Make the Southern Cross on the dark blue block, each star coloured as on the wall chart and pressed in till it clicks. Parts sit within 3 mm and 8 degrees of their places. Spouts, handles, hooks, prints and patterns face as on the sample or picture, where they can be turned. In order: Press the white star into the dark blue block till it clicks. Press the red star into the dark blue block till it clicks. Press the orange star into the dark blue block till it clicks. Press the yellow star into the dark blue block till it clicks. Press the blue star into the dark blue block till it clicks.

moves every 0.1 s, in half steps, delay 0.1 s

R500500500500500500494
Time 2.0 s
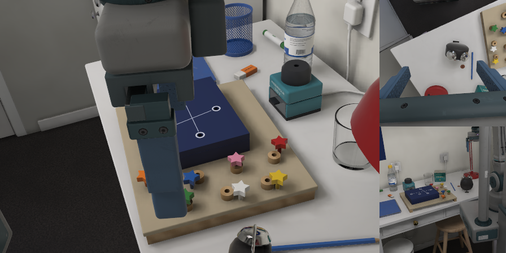C538 R486554310500600500500500600110e400476306

R503506510500502500500
R507516526500504500486
R515530551500506500500
R523544574500506500485
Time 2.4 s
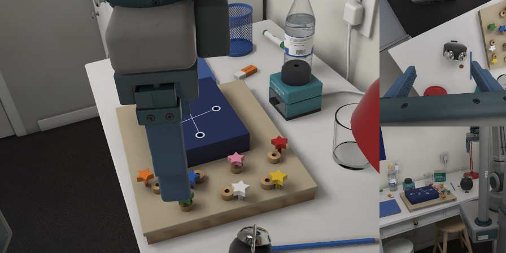C538 R487556314500600500502500600090e401476307

R528552587500506500500
R527556590500508500485
R526558588500508500500
R526562588502508499485
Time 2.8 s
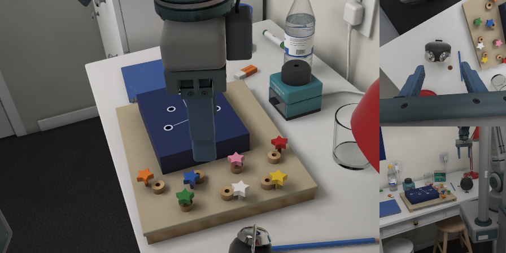C538 R493568333500600500508500600060e411479312

R526568584502508499500
R524572580500508500491
R523576574500508500500
R523582570502508499500
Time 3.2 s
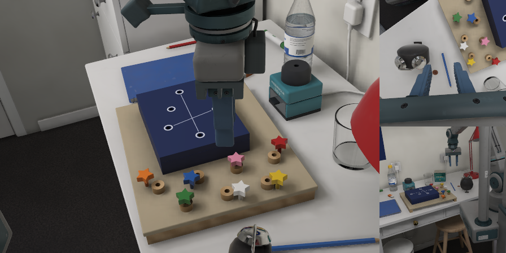C538 R499583351499600499514501599036e423485321

R517588559502510499500
R514590550502508499500
R510584535500508500500
R506572519500508500500
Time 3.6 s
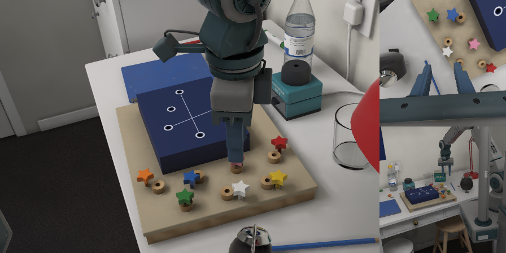C538 R502602363499600500520500598036e435494330

R503554510501506497500
R501534502501506497500
R500518500
hold
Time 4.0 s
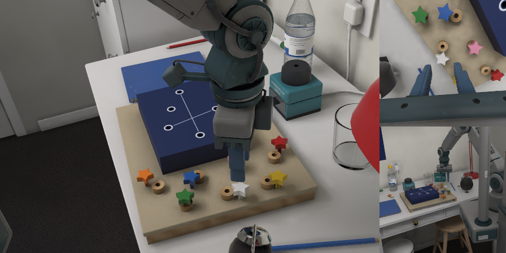C538 R503613365500600500525500597036e440499335

hold
R500502500
R500514500
R500528500501502502500
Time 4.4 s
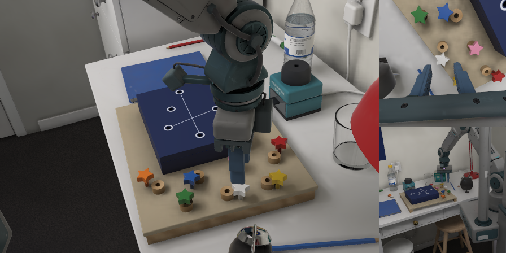C538 R503614365500600500525500597036e441500335

R498536501
R500538500
R499534498
R499524498
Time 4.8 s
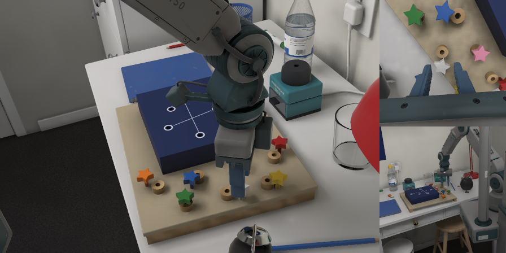C538 R503622365499600500526500597036e444503337

R500514500
hold
hold
R500500500499500498464
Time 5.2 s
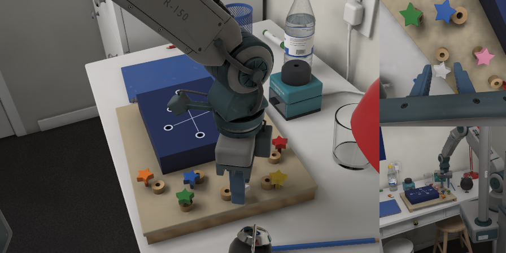C538 R503625365500600500526500597036e445505337

hold
R500500500500500500500
hold
hold
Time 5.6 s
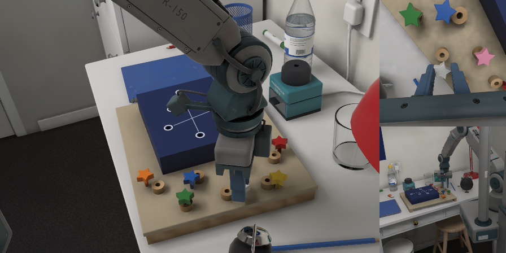C538 R503625365500600500526500597026e445505338

hold
R500480500
R498456501
R498428513500496500500
R498416529500494500500
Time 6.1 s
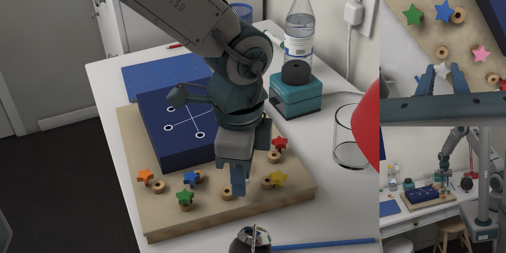C538 R503620365500600500526500597026e443503337

R492438564500492500500
R488468594500490500500
R488490610498490501500
R486498611500490500500
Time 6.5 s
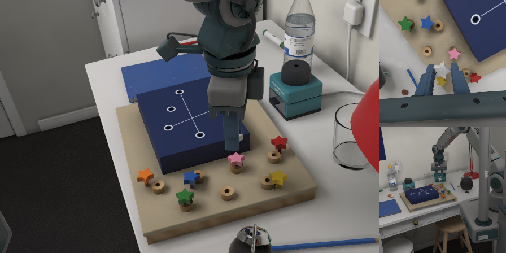C538 R502607378500600500520500598026e438500340

R487502608502488499500
R488502603500488500500
R491504587500490500500
R492508568502490499500
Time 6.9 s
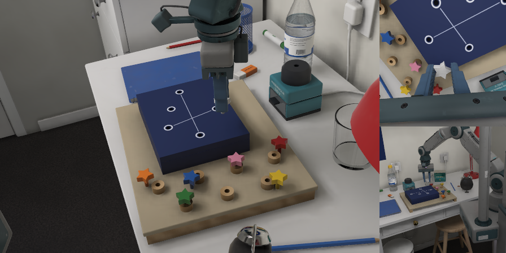C538 R499607402500600499512501599026e439508351

R494512542502490499500
R496514523501492502500
R499510510501494502500
hold
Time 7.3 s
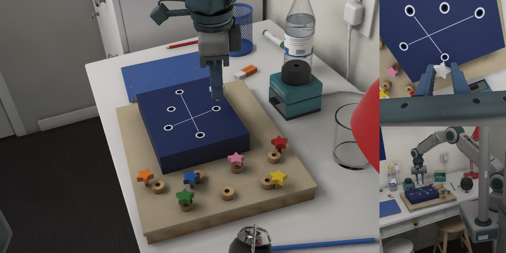C538 R497609413500600500505500600026e440514357

hold
hold
R497510502
R493518504
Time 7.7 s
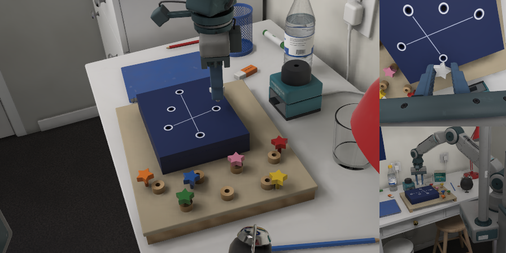C538 R497610413500600500503500600026e440514357

R495520503
R498518501
R500516500
R500514500
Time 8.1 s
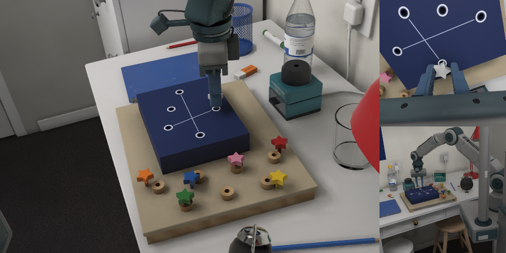C538 R496614414500600500503500600026e440515358

R500512500
R500516500
R500516500
hold
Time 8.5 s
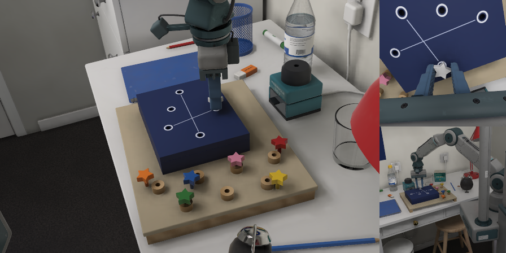C538 R496616414500600500503500600026e441516359

hold
R500512500
R500516500
R500522500
R500524500
R500528500
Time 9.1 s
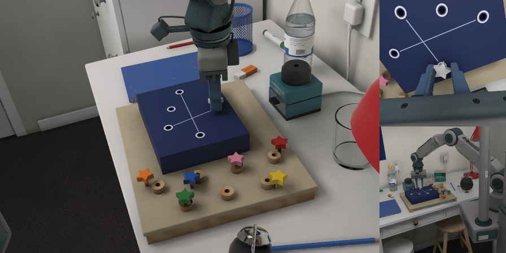C538 R496616414500600500503500600026e441517359

R500532500
hold
hold
hold
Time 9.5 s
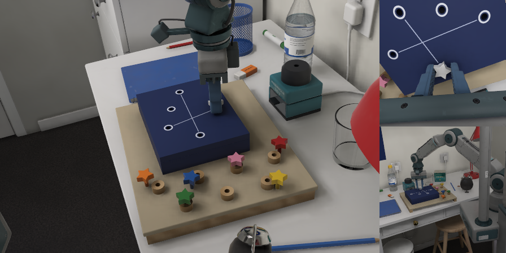C538 R496617414500600500503500600026e441517359

R500512500
R500504500
R500502500
R500502500500500500510
hold
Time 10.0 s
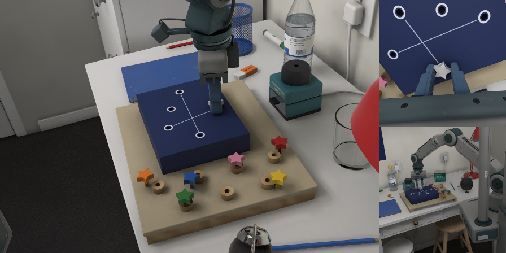C538 R496617414500600500503500600026e441517359

hold
hold
R500496500
R502484499
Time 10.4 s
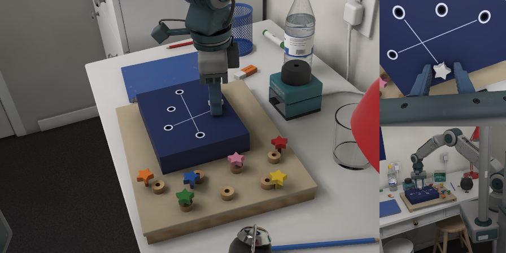C538 R496618414500600500503500600036e441517359

R506470494
R528464476
R552468453
R570482436
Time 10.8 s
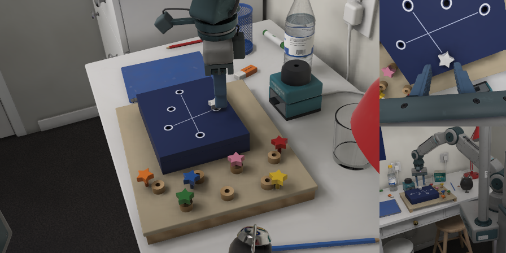C538 R500611411500600500503500600036e441515357

R575494433
R572506437
R564514442500502500500
R550522454
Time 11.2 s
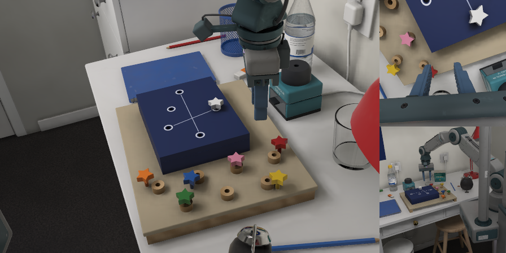C538 R516611396500600500504500600036e449517350

R534530470
R517530486
R506522494
R502510499
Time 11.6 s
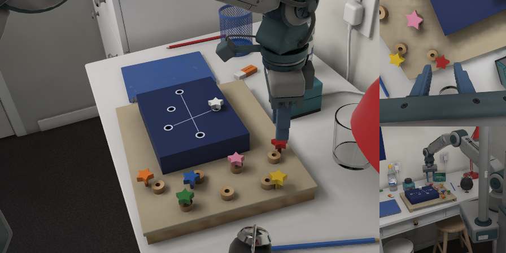C538 R522617391499600500504500600036e454522347

hold
hold
hold
R500514500
R498528501
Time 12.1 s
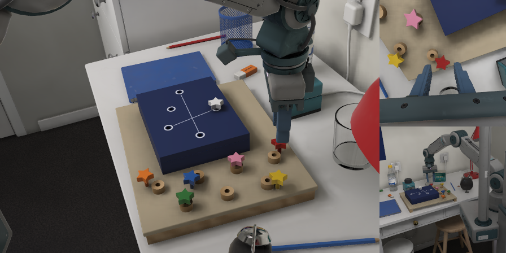C538 R523618391500600500504500600036e454523348

R497532499
R499526498
R500516500
R500508500
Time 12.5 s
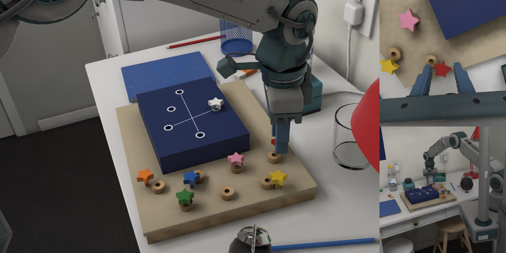C538 R522624391500600500504500600036e456525348

hold
R500500500500500500464
hold
hold
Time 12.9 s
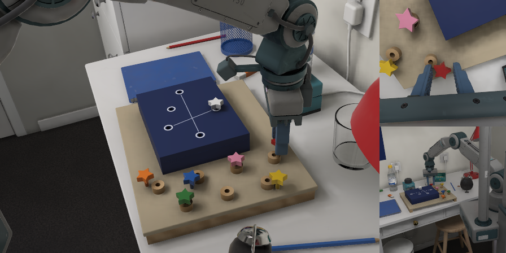C538 R522625391500600500504500600027e456526349

hold
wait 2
R500484500
R499464498
R496436500
